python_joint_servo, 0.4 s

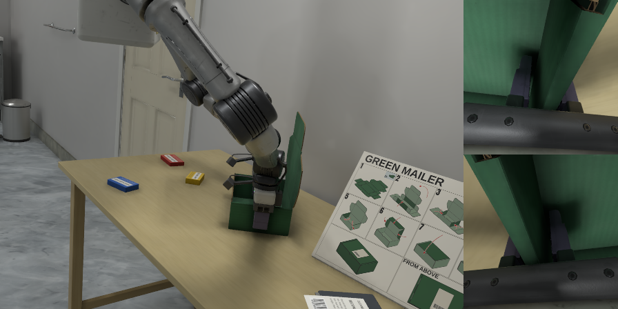R joints 46 26 -98 83 50 -62 78, 405 -120 31, 0 0 -100, 13 99 0, 22. L joints 29 22 -65 78 37 -75 43, 436 122 31, 0 0 -100, 13 99 0, 23. Torso joints 542. Base. Camera 159 -1278 542, 12 96 -27, 99 -9 11
right.servo_j([0.808, 0.461, -1.707, 1.456, 0.872, -1.081, 1.360])
right.gripper.move(0.022)
left.servo_j([0.510, 0.384, -1.141, 1.359, 0.650, -1.304, 0.754])
left.gripper.move(0.023)
torso.move(0.542)
base.move(0.000, 0.000, 0.000)

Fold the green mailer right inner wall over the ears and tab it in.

right.servo_j([0.826, 0.476, -1.706, 1.498, 0.878, -1.106, 1.348])
right.gripper.move(0.030)
left.servo_j([0.514, 0.398, -1.134, 1.402, 0.653, -1.337, 0.771])
left.gripper.move(0.030)
